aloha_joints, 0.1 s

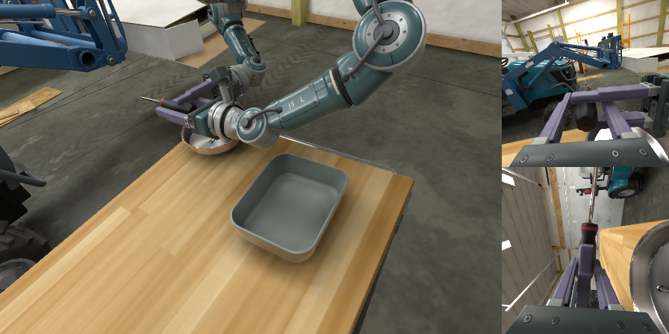R joints 3 5 -77 75 -104 -61 31, 301 76 1077, 94 32 11, 7 13 -99, 29. L joints 14 47 -57 89 -15 37 -138, 308 42 1074, 34 -94 -9, -94 -33 -11, 52. Torso joints 767. Camera 419 609 1395, -30 -66 -69, -84 53 -14
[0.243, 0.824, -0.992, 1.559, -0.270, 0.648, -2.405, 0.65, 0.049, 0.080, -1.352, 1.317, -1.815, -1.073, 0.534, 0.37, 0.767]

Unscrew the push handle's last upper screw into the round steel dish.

[0.279, 0.764, -1.020, 1.541, -0.300, 0.598, -2.383, 0.65, 0.049, 0.081, -1.351, 1.319, -1.814, -1.070, 0.530, 0.00, 0.767]
